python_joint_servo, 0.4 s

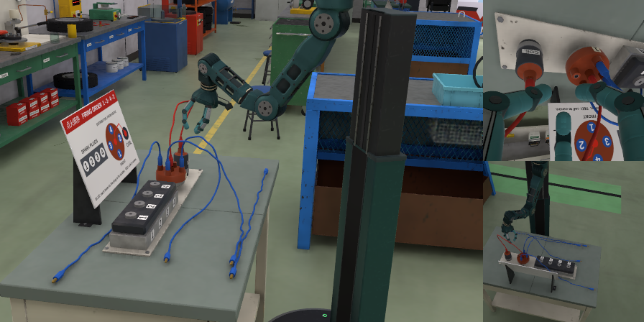R joints 41 27 97 -20 -110 -96, 448 -304 1056, 40 12 -91, 57 74 35, 32, tips 0 -24 152, 21 12 152, -21 12 153. Torso joints 831. Base. Camera 806 1680 1659, -25 -91 -34, -97 25 3
arm.servo_j([0.723, 0.466, 1.688, -0.357, -1.914, -1.675])
arm.gripper.move(0.032)
arm.move_thumb(0.000, -0.024, 0.152)
arm.move_index(0.021, 0.012, 0.152)
arm.move_middle(-0.021, 0.012, 0.153)
torso.move(0.831)
base.move(0.000, 0.000, 0.000)

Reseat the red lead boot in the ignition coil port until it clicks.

arm.servo_j([0.782, 0.408, 1.716, -0.276, -1.943, -1.458])
arm.gripper.move(0.021)
arm.move_thumb(0.000, -0.020, 0.151)
arm.move_index(0.014, 0.008, 0.150)
arm.move_middle(-0.014, 0.008, 0.150)
